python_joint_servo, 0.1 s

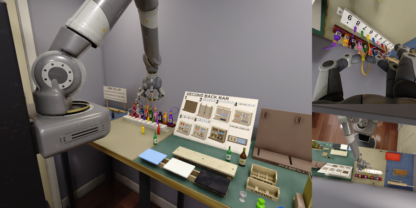R joints 27 32 45 117 -27 21 -106, 615 168 1054, 32 31 -90, -63 78 4, 8, tips 0 -19 158, 30 94 177, 0 12 160, -30 94 176. Torso joints 859. Base. Camera -106 -501 1275, 73 64 -25, 66 -75 1
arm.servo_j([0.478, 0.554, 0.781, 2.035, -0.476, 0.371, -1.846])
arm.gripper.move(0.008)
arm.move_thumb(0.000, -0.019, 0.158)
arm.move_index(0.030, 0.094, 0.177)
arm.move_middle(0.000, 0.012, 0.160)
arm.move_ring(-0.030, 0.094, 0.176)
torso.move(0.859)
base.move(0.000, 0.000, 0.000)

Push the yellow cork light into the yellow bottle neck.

arm.servo_j([0.683, 0.683, 0.922, 2.021, -0.490, 0.296, -2.035])
arm.gripper.move(0.000)
arm.move_thumb(0.000, -0.004, 0.149)
arm.move_index(0.030, 0.095, 0.177)
arm.move_middle(0.000, -0.011, 0.144)
arm.move_ring(-0.030, 0.094, 0.177)
